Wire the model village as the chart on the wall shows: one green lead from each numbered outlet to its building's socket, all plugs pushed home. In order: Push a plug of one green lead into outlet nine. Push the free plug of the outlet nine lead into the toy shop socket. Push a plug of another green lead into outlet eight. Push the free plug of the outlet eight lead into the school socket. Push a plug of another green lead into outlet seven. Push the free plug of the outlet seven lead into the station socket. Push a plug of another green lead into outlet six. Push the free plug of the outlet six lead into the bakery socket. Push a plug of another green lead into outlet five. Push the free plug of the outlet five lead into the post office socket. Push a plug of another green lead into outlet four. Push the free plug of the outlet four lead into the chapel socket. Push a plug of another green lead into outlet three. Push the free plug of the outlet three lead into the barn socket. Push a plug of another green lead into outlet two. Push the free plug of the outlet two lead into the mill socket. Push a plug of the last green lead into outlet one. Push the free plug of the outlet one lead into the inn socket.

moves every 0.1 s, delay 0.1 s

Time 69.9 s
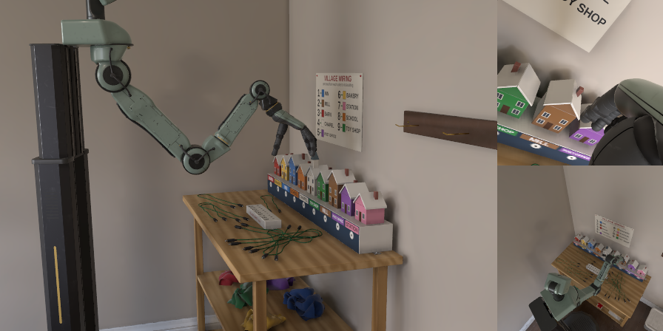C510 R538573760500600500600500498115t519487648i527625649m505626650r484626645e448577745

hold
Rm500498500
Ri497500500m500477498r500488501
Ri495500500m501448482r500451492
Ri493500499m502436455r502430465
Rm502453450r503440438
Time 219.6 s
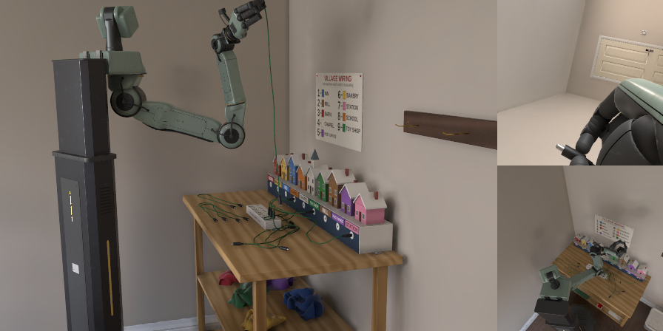C510 R512441734584450478476502403000t523542629i525566631m508554575r486552566e481558776

R498500555500487496500
R498500562500485497500t502508496i502491494m500500501r500500501
R497500568500483498500t502511495i502489493
R498500572500482498500t502513494i503487492
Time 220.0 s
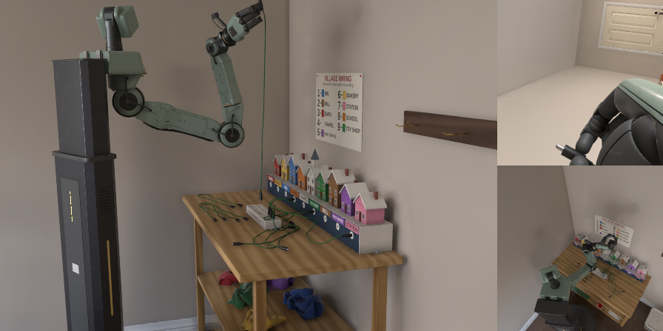C510 R511441762584447497498503400000t523542628i525565631m508554575r486552567e478559797

R498500575500482499500t502515493i503485491
R499500577500482501500t503517492i504484489
R499499579499482502500t503519491i504482488
R499499580498483503500t503519490i504482487
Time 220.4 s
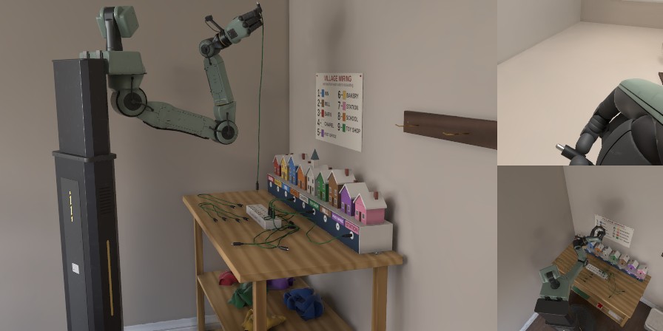C510 R511441797583447519525504403000t523542629i525565631m508554576r486552567e468559822

R500500580497483504500
R501503579495484505500
R501513578493486506500
R500522576490488507500
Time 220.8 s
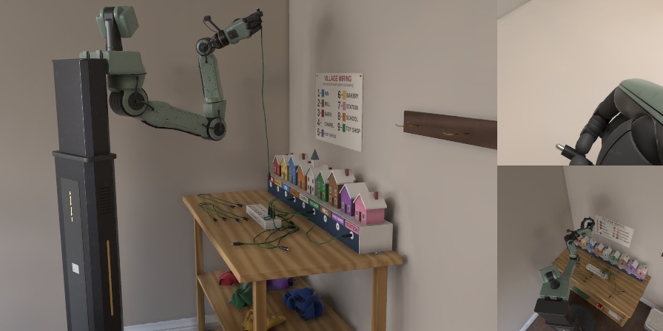C510 R512444833580455541546501411000t523542629i525565631m508554576r486552567e456559840

R500526575485491508500
R501526571482494508500
R501527565480495508500
R501528559479496507500
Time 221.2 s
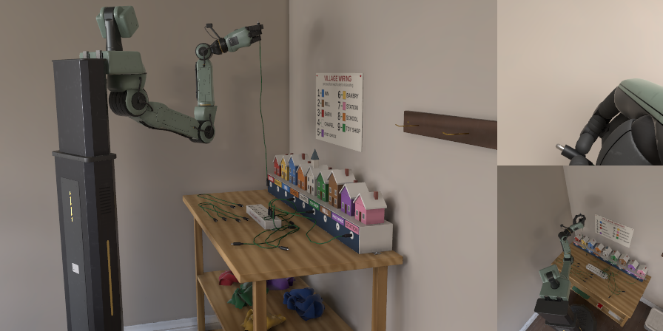C510 R512457866579478557555486418000t523542629i525565631m508554576r486552567e444563849

R501528551479497505500
R500527544479498504500
R500527539479499504500t502516491i503484489
R501527536478500503500t502514492i503485490
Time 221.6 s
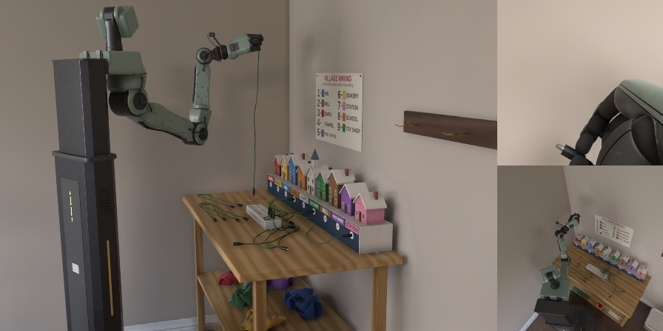C510 R513470887578503562559465427000t523542629i525565631m508554576r486552567e437565852

R500523533479500502500t501510495i502489493m500500499r500500499
R500519528479500501500t501508496i501491494
R500515523480500500500
R500514516481500500500
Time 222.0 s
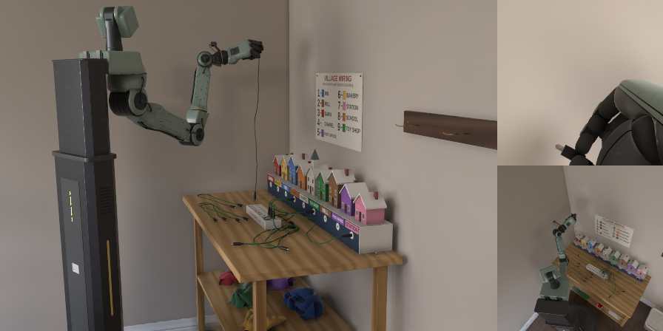C510 R513480900579525557560445442000t523542629i525565631m508554575r486552566e434566854

R502514505484502499500
R505517493486503499500
R509522478487505499500
R514528464487507498500
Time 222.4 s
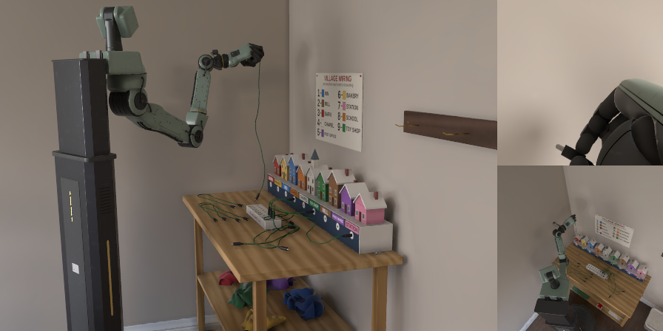C510 R515488896581536545556432453000t523542629i525565631m508554575r486552566e434570852

R519536454485509498500m500500501r500500501
R522542449482510499500t502511495i503489493
R522546450479511501500t502513494i503487492
R521549452478511503500t502515493i502485490
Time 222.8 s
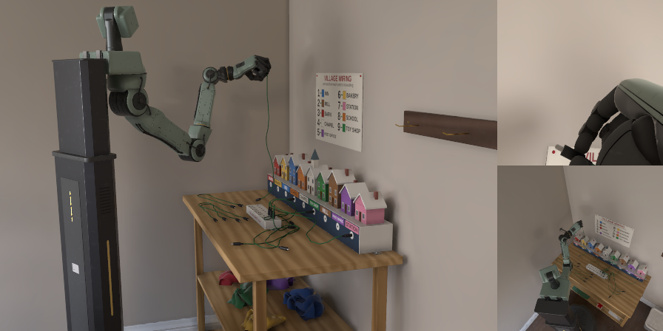C510 R524507874587544522550420466000t523542629i528565631m508554576r486552567e436585839

R520551454477511505500t503517491i501483488
R519553456477511506500t503519490
R519555458476510507500i504482488
R518556459476509509500
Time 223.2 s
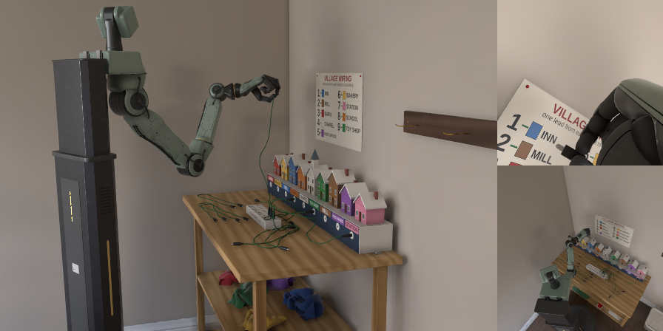C510 R532531853583554491553416488000t523542629i525565631m508554576r486552567e435598825

R514558461476508510500i504483488
R508561462475507511500t503516491i504484489
R502561462475506511500t502515492i503485490
R497561462476505512500t502514493i503486491
